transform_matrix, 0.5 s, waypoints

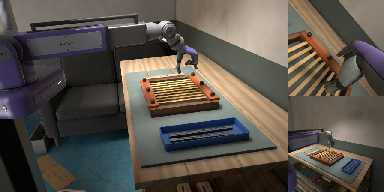R 687 343 159, 1 0 -100, 86 50 1, 47, tips 15 3 122, 15 94 121, 6 36 86, -9 32 78, -18 32 69. Base. Camera 663 -749 521, -16 90 -41, 99 14 -7
matrix: -0.504 0.864 0.006 0.687 0.864 0.504 0.005 0.343 0.001 0.007 -1.000 0.159; gripper: 0.047; thumb: 0.015 0.003 0.122; index: 0.015 0.094 0.121; middle: 0.006 0.036 0.086; ring: -0.009 0.032 0.078; little: -0.018 0.032 0.069
base: 0.000 0.000 0.000

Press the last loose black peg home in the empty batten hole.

matrix: -0.504 0.863 -0.003 0.633 0.863 0.504 -0.001 0.314 0.001 -0.003 -1.000 0.190; gripper: 0.065; thumb: 0.015 -0.010 0.122; index: 0.015 0.103 0.119; middle: 0.006 0.036 0.087; ring: -0.009 0.031 0.077; little: -0.018 0.033 0.071
